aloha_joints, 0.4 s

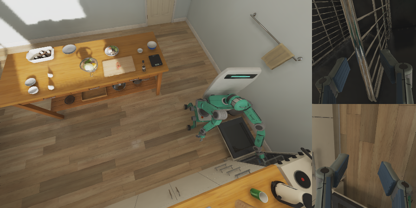R joints 144 -6 -2 132 -23 16 -67, 463 -271 627, 45 3 -89, -89 -7 -45, 46. L joints 89 30 23 44 -17 24 -101, 810 568 557, 92 24 -31, 30 8 95, 47. Torso joints 14. Base. Camera 522 -940 2128, -37 5 -93, 4 100 4
[1.546, 0.517, 0.408, 0.769, -0.304, 0.419, -1.755, 0.41, 2.521, -0.107, -0.027, 2.298, -0.406, 0.275, -1.168, 0.40, 0.014, 0.000, 0.000, 0.000]

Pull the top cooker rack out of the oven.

[1.544, 0.517, 0.408, 0.763, -0.308, 0.412, -1.751, 0.08, 2.520, -0.107, -0.027, 2.297, -0.405, 0.274, -1.168, 0.40, 0.014, 0.000, 0.000, 0.000]
